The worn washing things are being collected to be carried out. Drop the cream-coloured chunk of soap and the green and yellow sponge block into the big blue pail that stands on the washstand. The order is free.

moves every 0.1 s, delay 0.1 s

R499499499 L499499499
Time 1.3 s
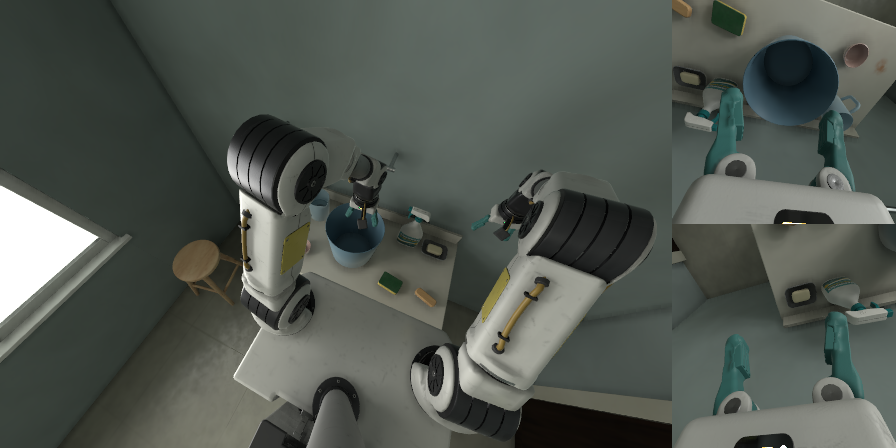C558 R613646334500600500409500541072e568555281 L518646346500600500409500540072e483544297

L501501498500498500500
L505505496500495500500
L511510494500490500500
L516514492500486500500
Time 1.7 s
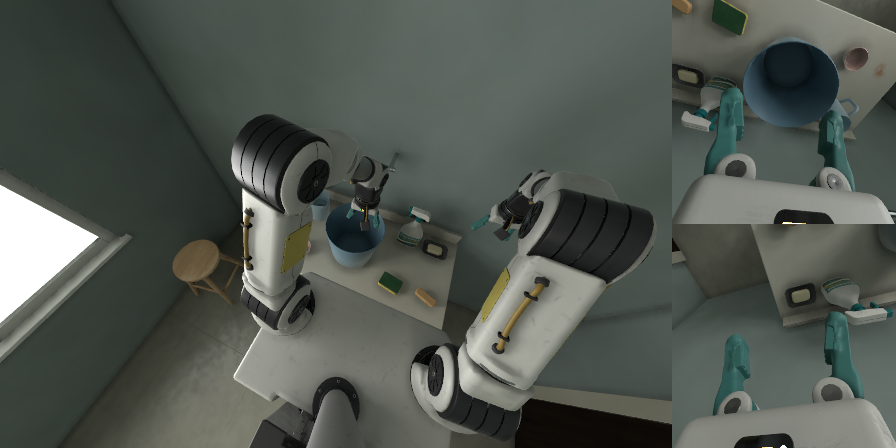C558 R613646334500600500409500541072e568555281 L521649345500600500406500533072e485545298

L519517491500483500500
L519518491500481499500
L519518490501481499500
L519517490501481500500
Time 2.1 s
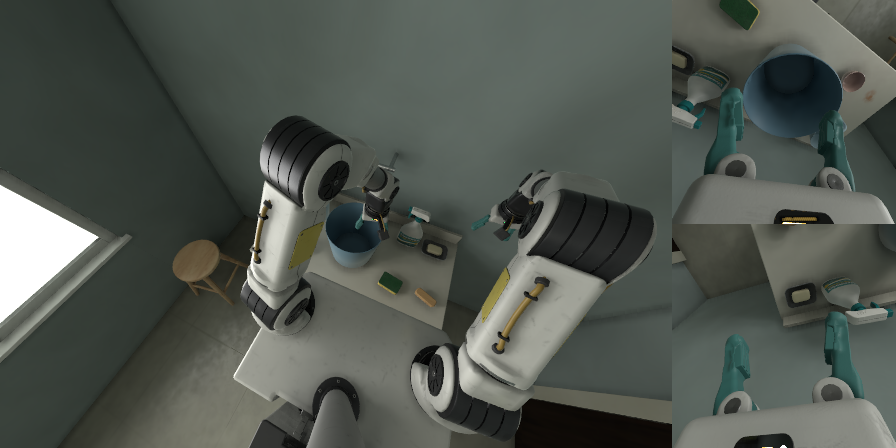C558 R613646333500600500409500541072e568555281 L529657341500600500400500508072e491548301

L519517490500481500500
L519517491500481499500
L518517491500481499500
L518517491501481499500
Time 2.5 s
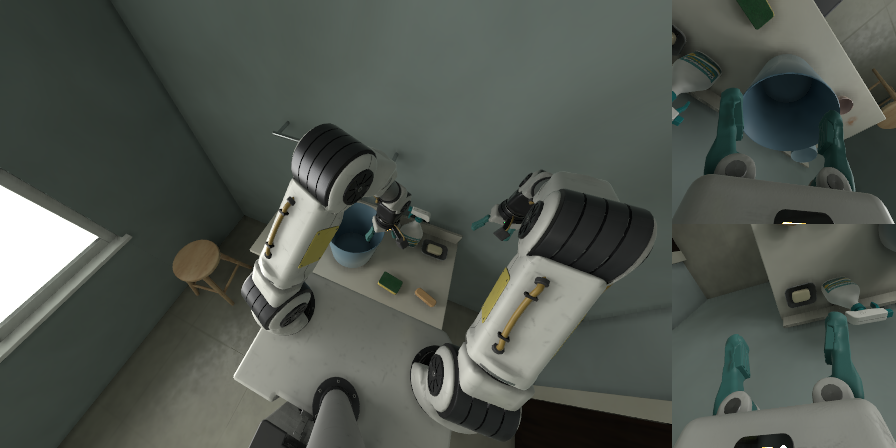C558 R613646333500600500409500541072e568555281 L537664338500600500402499479072e500552303

L518516491501482499500
L518516491500482499500
L519517491500481500500
L519517490500481500500
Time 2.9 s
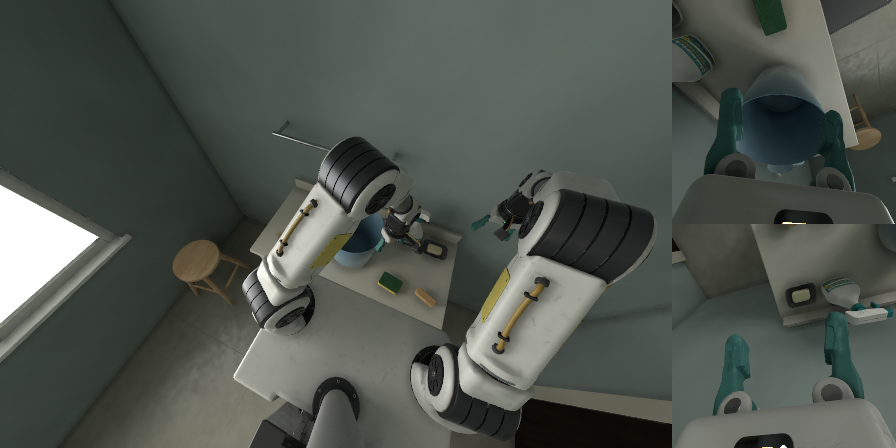C558 R613646333500600500409500541072e568555281 L546672334499600500412499453072e509558303

L519517490500481499500
L519517491500481499500
L517517492501482499500
L517516491501483499500
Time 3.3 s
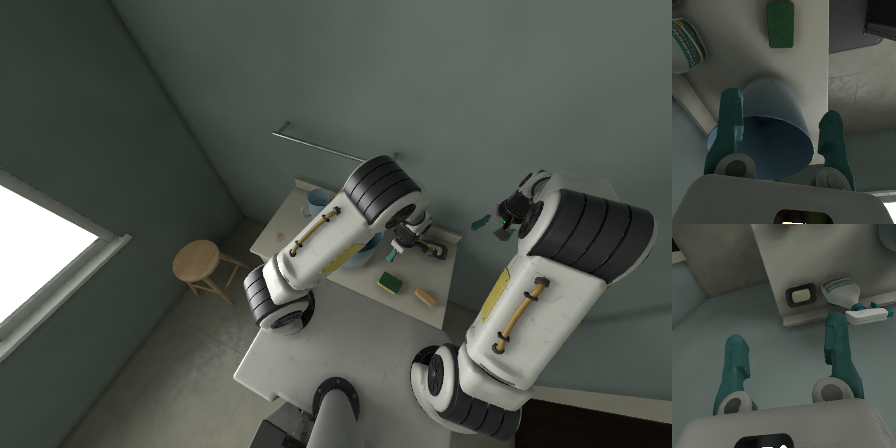C558 R613646333500600500409500541072e568555281 L554680331500600500428500431072e517565301

L515514492500485500500
L513512493500488500500
L509509495500491499500
L506506496500494499500
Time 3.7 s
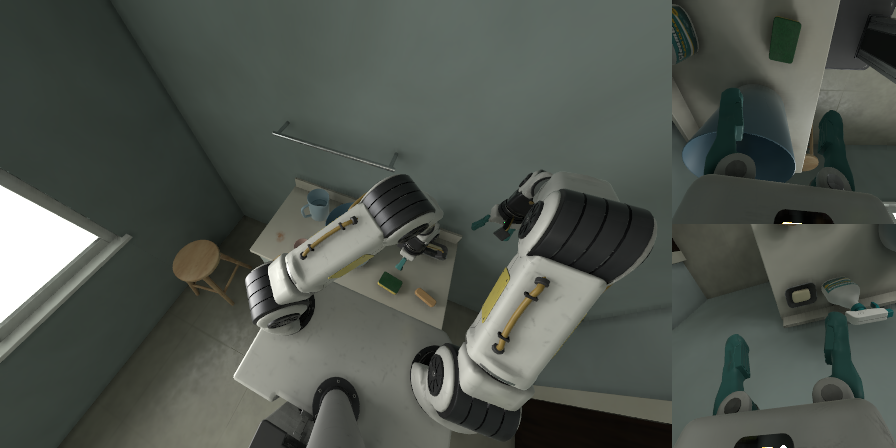C558 R613646333500600500409500541072e567555281 L560685328500600500442500418072e522570300

L502503497500496499500
L500500499
hold
hold
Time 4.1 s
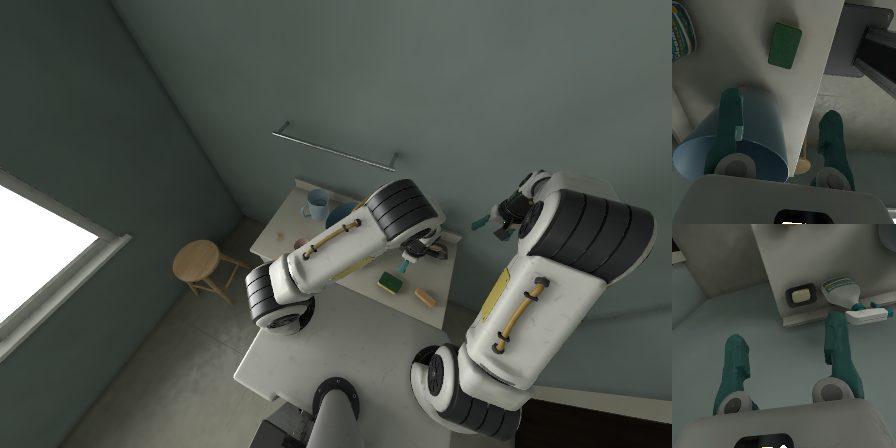C558 R613646333500600500409500541072e568555281 L561686328500600500445500416072e523571299

hold
hold
L498499499
L497499499
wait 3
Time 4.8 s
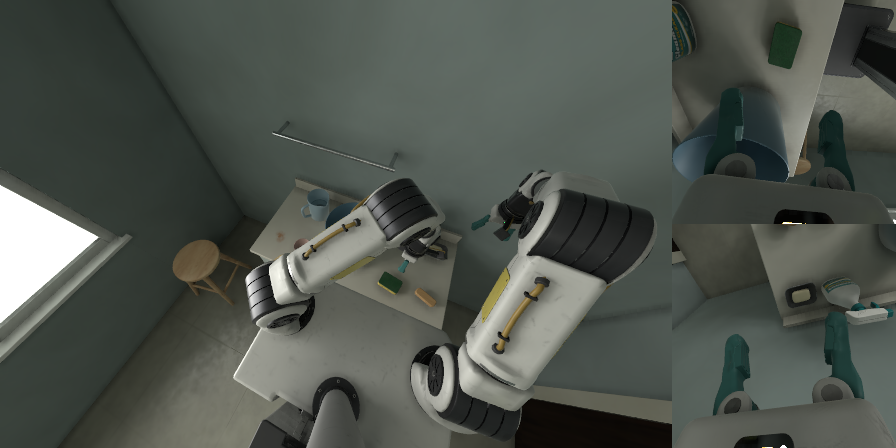C558 R613646333500600500409500541072e568555281 L561686328500600500445500417072e523571299

R498500499 L498500499
R498504499e500506501 L499504499e500506500
R498510500e500512501 L499510499e500512500
R499515500e501518501 L498515500e500517501
R499519499e501520501 L498519500e500520501
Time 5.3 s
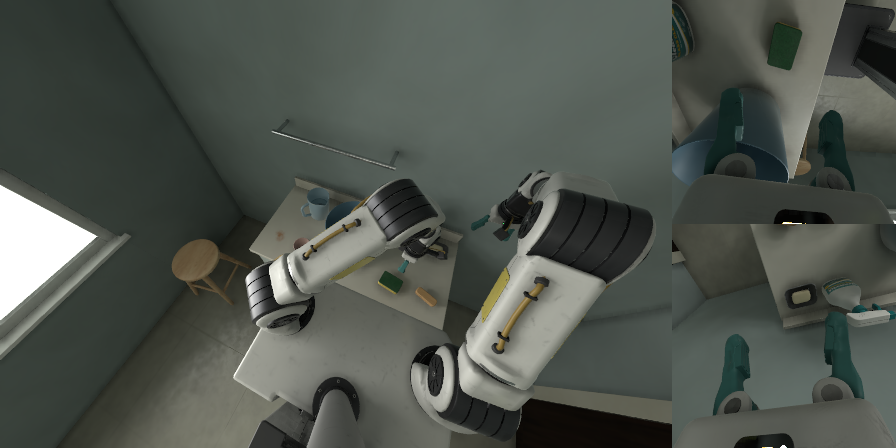C558 R613646334500600500409500541072e568555282 L561686328500600500445500417072e523571299

R499523499e501523502 L499524500e502524502
R498525499e501523502 L499525499e502525502
R498522499e501522501 L499521499e501523501
R498519499e500522501 L499519499e500521500
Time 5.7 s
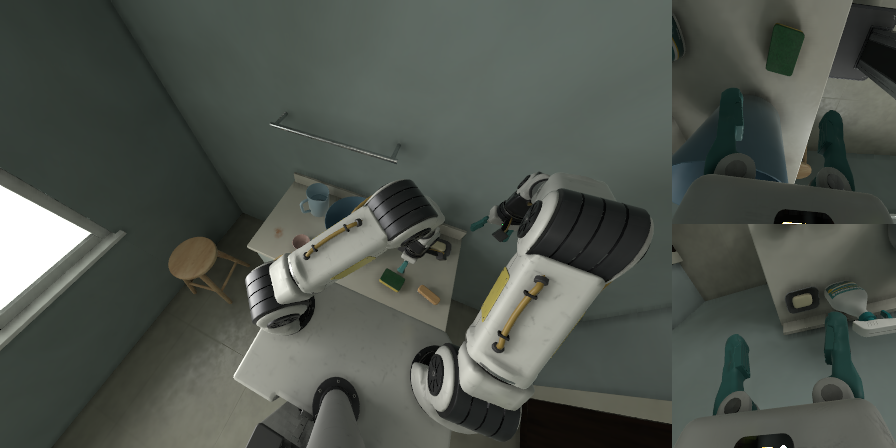C558 R613648333500600500409500541072e568556282 L561688328500600500445500417072e523572300

R498520500e500523501 L499521499e501523501
R498520500e500523501 L498521500e500523501
R499521499e501523501 L498521500e500522501
R499521499e501522501 L499521500e500522501
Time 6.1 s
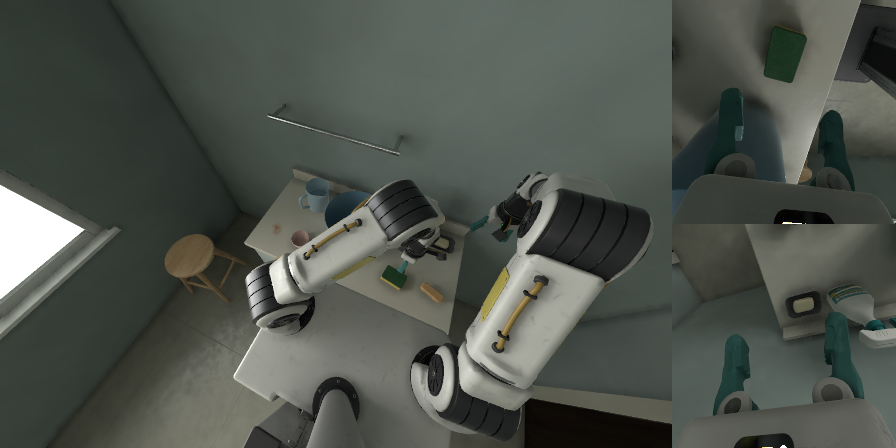C558 R613647334500600500409500541072e568556282 L561688328500600500445500417072e523572300

R499520499e501522501 L499520499e500522500
R498520499e500522501 L499520499e500522500
R498520499e500522501 L499520499e500522501
R498520500e500522501 L499520500e500522501
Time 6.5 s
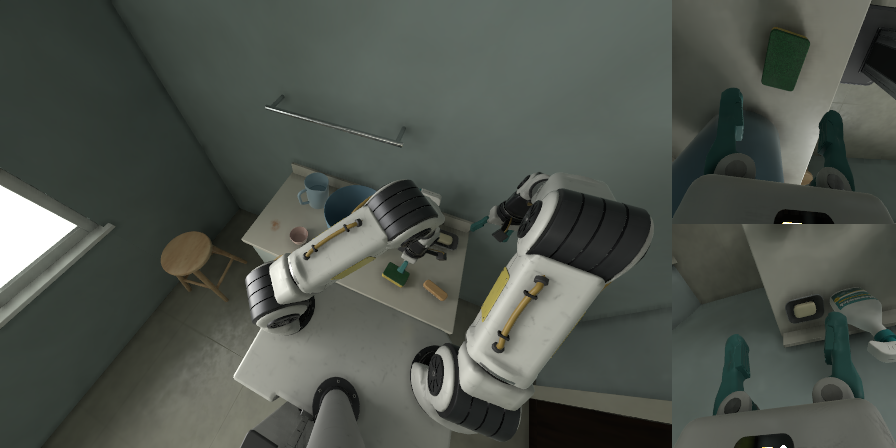C558 R613648333500600500409500541072e568556282 L561688328500600500445500417072e523572300

R499519500e501522501 L498520500e500522500
R499519500e500522501 L499519499e500521500
R499521499e500522501 L499521499e500522501
R498520499e500522500 L499520500e500522501
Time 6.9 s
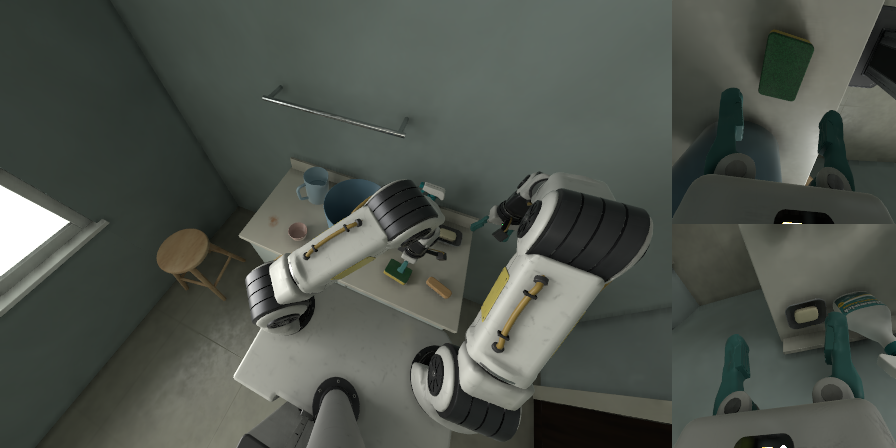C558 R613648334500600500409500541072e568556282 L561688328500600500445500417072e523572300

R499520499e501522500 L498520500e500522500
R499520499e501522501 L499520499e500522500
R499519499e500521501 L499520499e500521501
R498518500e500521500 L499518500e500520501
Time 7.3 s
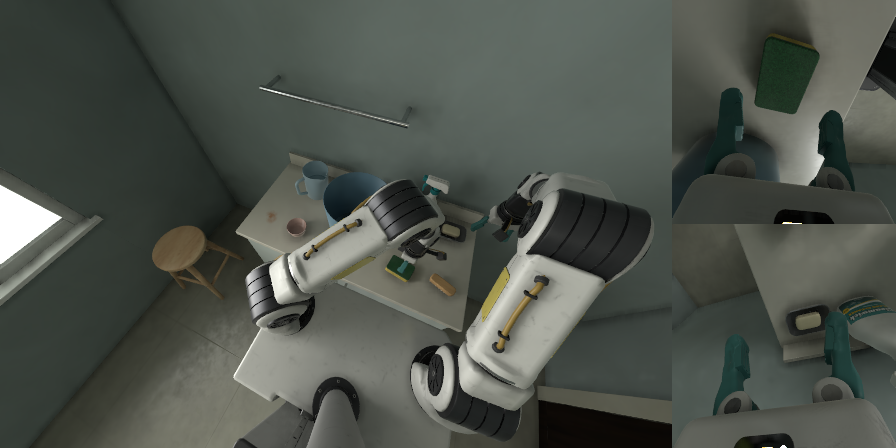C558 R613647333500600500409500541072e568556282 L561688328500600500445500417072e523572300

R498514500e499520499 L499514500e498518499
R499508499e499513499 L499508500e498512499
Le499505500
hold
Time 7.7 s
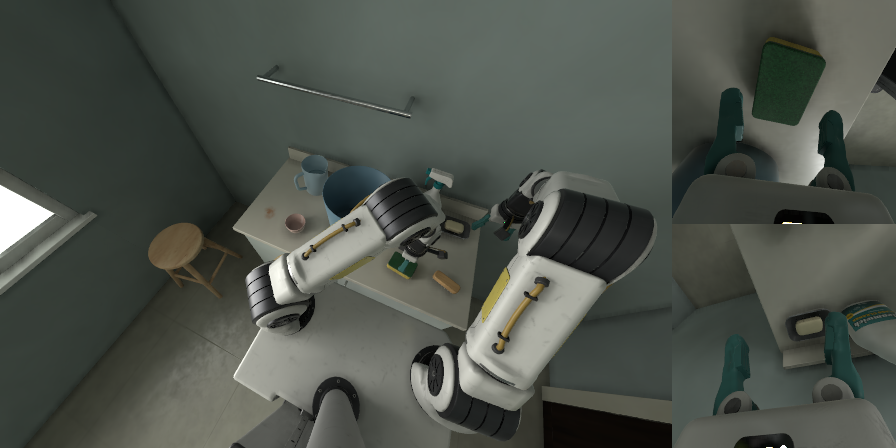C558 R613646333500600500409500541072e568555281 L561685328500600500445500417072e523571299

hold
hold
L498507500
L497513500500501501500
L497517500
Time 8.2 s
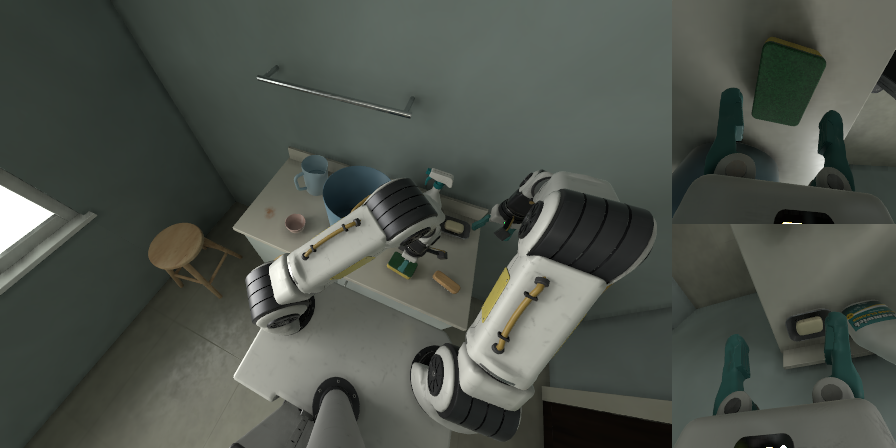C558 R613646334500600500409500541072e568555281 L561687328500600500445500417072e523572300

L498519500
L498519500
L499518500
L499514499
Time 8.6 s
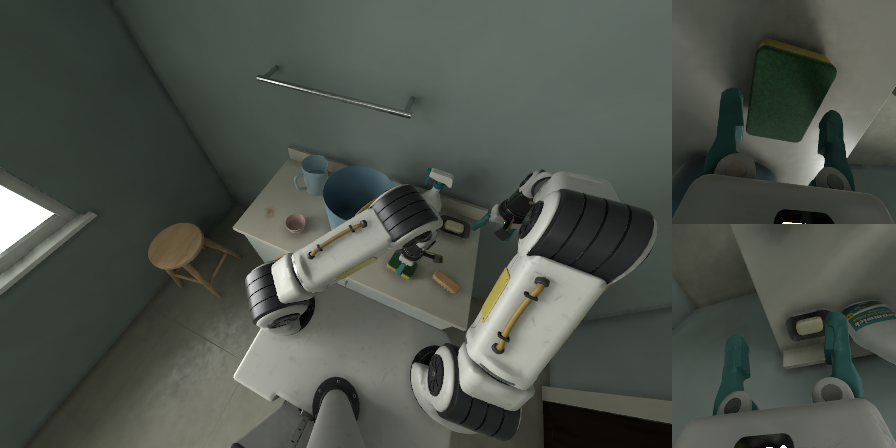C558 R613646333500600500409500541072e568555281 L560696328499600500444499417072e527579302

L498510499
hold
R498499500 L499501499
hold
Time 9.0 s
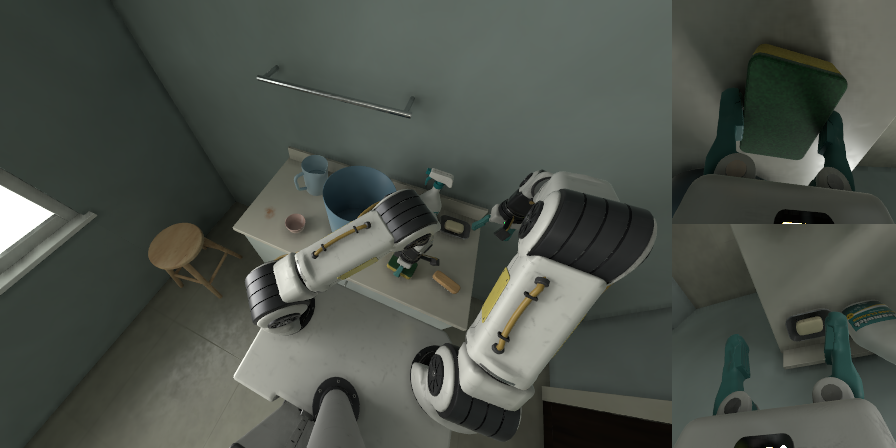C558 R613646333500600500409500541072e568555281 L560700328499600500444499417072e527581302

L499499500500500500470
hold
hold
hold
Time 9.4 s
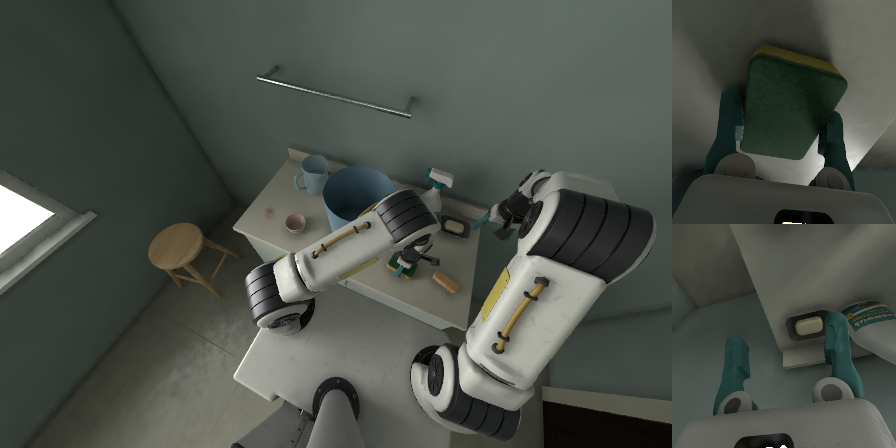C558 R613646334500600500409500541072e568555281 L560700328499600500444499417072e527581302

hold
hold
hold
L499500499500500499497
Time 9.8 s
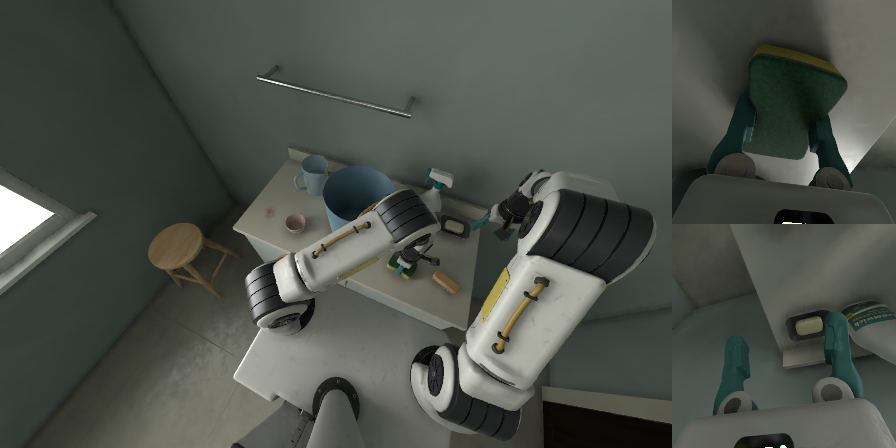C558 R613646334500600500409500541072e568555282 L560699328499600500444499417043e527581303

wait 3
R499499499
hold
hold
L499490500
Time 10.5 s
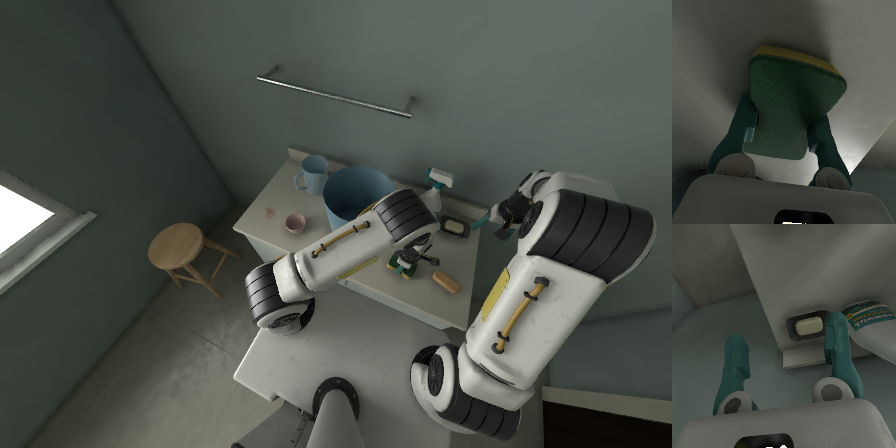C558 R613646334500600500409500541072e568555281 L560699328500600500444500417042e527581303

L499479500
L498465500
L496453499501500500500
L493446499
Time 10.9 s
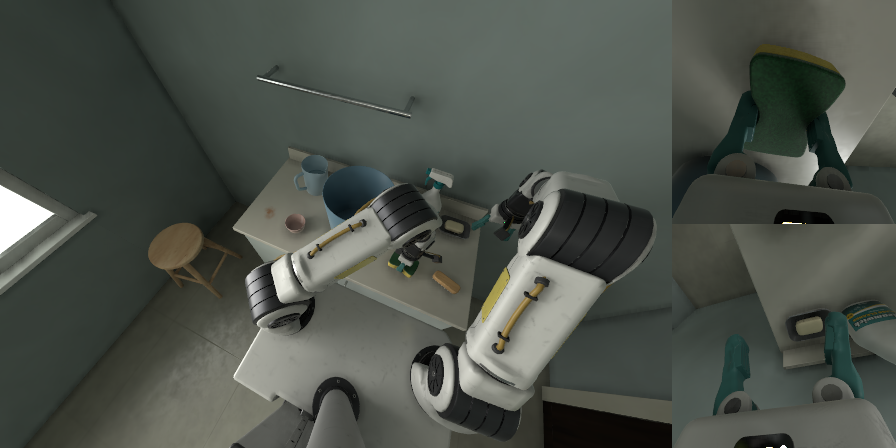C558 R613646333500600500409500541072e568555281 L560689328500600500444500417042e522571299

L490445499
L488446500501499500500
L487446501
L485445502501499500500
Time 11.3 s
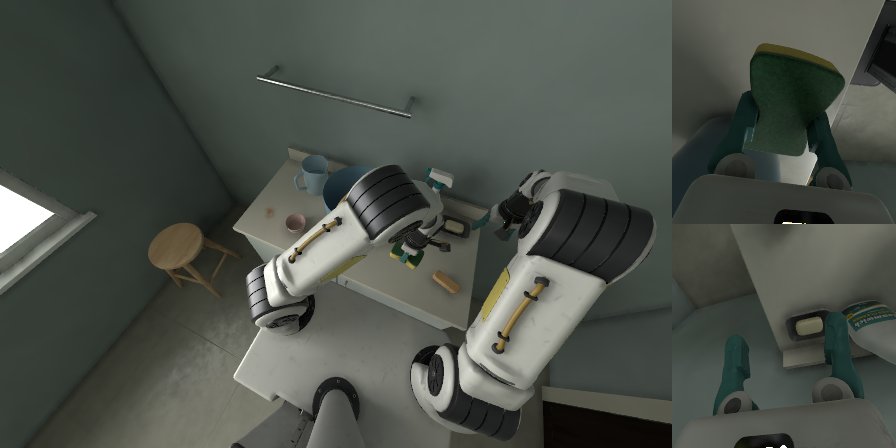C558 R613646334500600500409500541072e568555282 L556666328501600502445502417042e511555293

L483447503501498501500
L481447506501498501500
L478450511501499500500
L472461521501499500500
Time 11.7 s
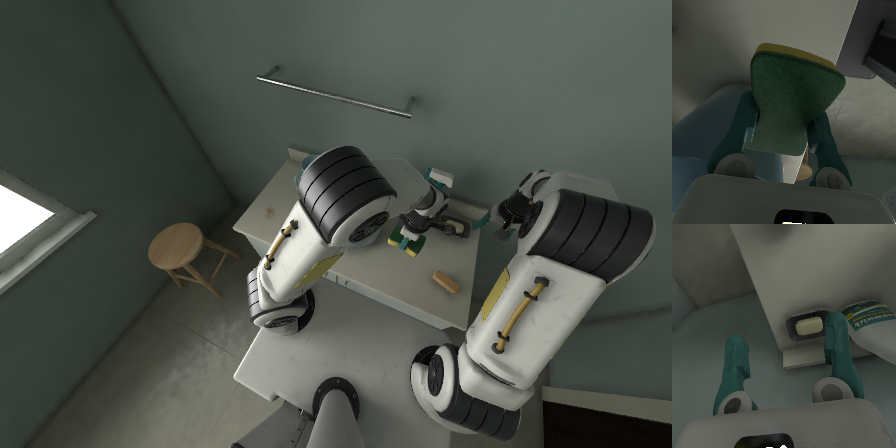C558 R613646334500600500409500541072e568555282 L550646330502600504446504416042e499548289

L467472531501499500500
L465484539501499500500
L465492542501499500500
L466496544501498500500
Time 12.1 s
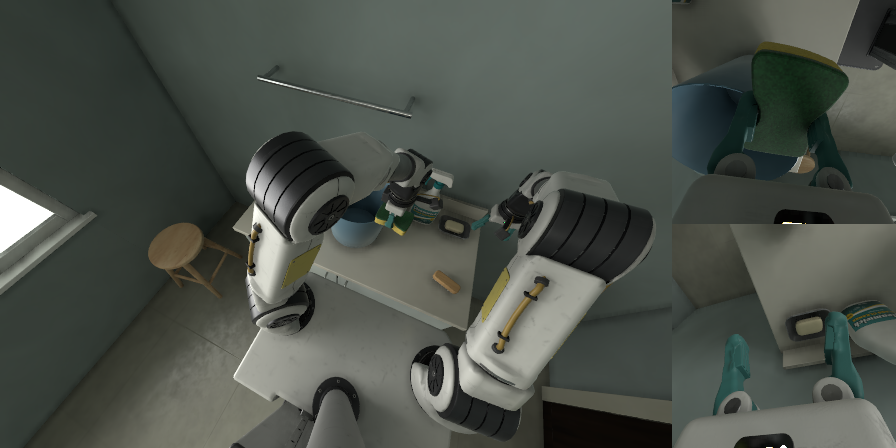C558 R613646334500600500409500541072e568555282 L536634344503600505448506415042e489544290

L467498545502498500500
L469500543
L471501539502499500500
L475501534
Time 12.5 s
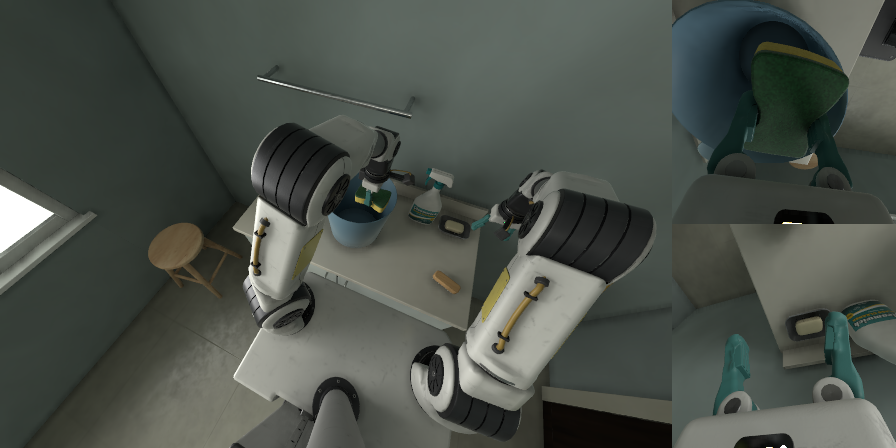C558 R613646334500600500409500541072e568555281 L523633362503600507449507414042e490546297

L480500527
L486500520
L490500513501499500500
L495500506
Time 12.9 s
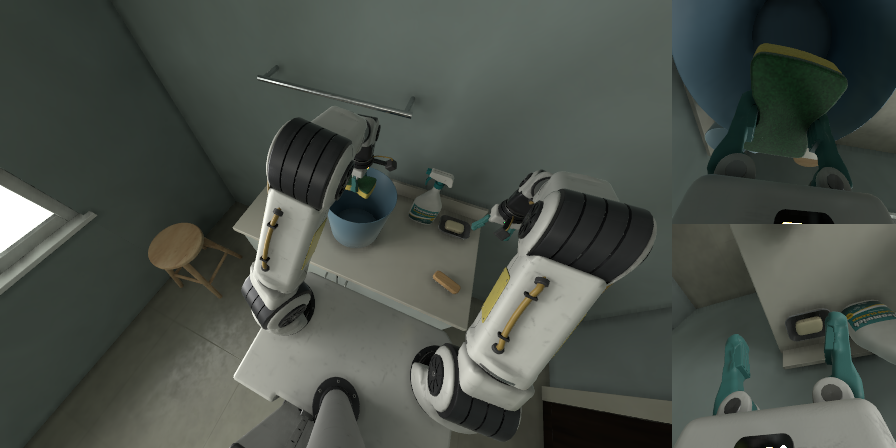C558 R613646333500600500409500541072e568555281 L515634373503600507450508414042e491548301

hold
hold
hold
hold
hold
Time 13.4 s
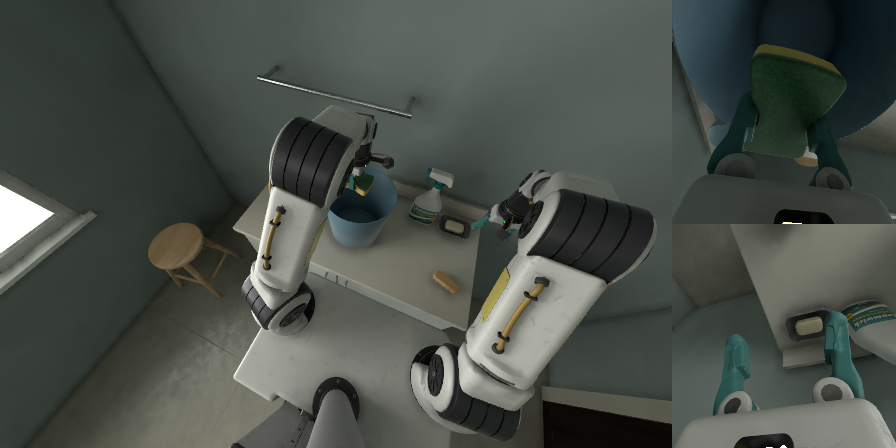C558 R613646333500600500409500541072e568555281 L515634374503600508450508414042e491548302

L500499499
hold
L500499498
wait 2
L499507499
L499517499
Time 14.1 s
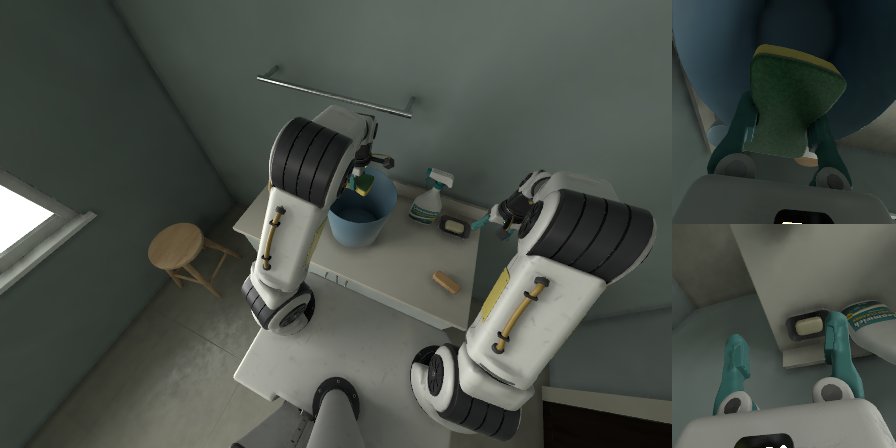C558 R613646334500600500409500541072e568555281 L515634374503600508450508414042e492548302

L499530500
L499539500
L499546499500500501500
L499548498500500501500
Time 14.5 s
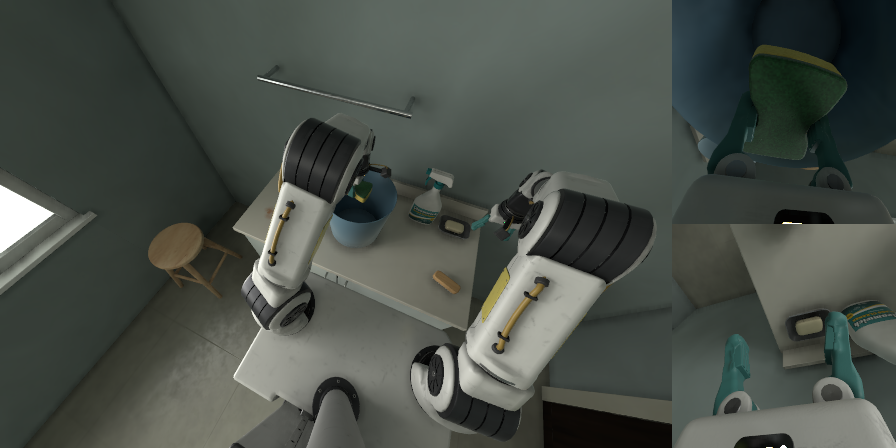C558 R613646334500600500409500541072e568555281 L515648374502600508450508414042e497553308

L498549499500500501500
L498548499
L499545499500499500500
L499540499500499500500
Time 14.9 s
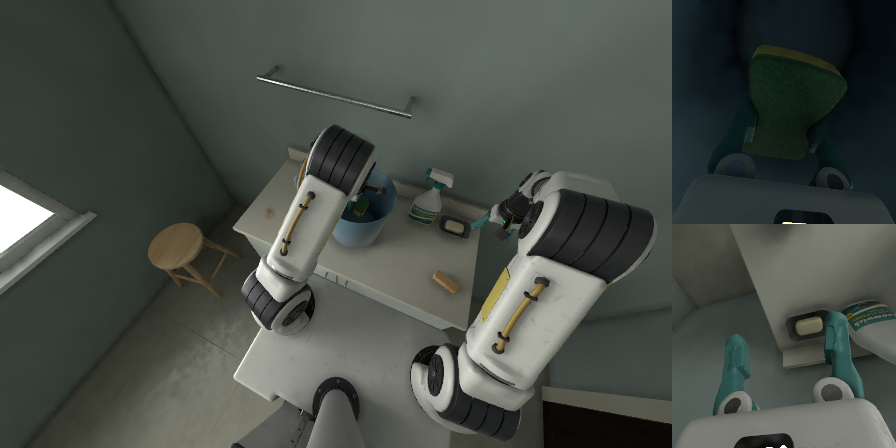C558 R613646333500600500409500541072e568555281 L514669374501600507450506414042e502563317

L499533499
L499527498500500500500
L499519499
L499513499501500500529
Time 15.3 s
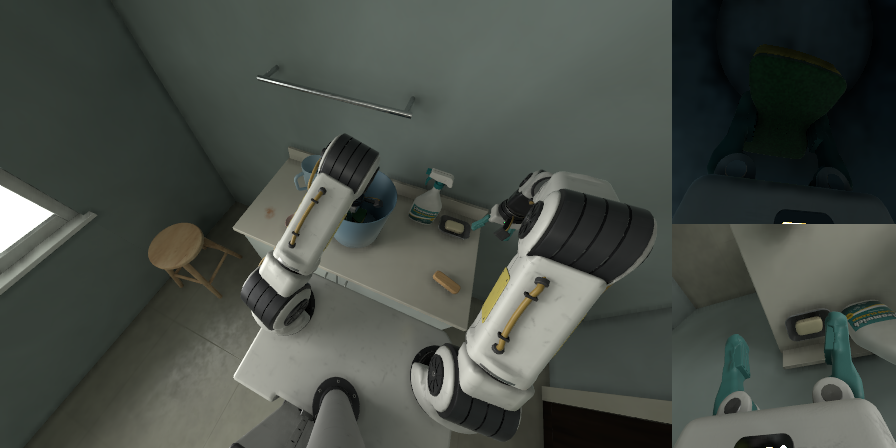C558 R613646333500600500409500541072e568555281 L514683374500600506451505413042e504570323

L500506499
hold
L500499499500500500500
hold
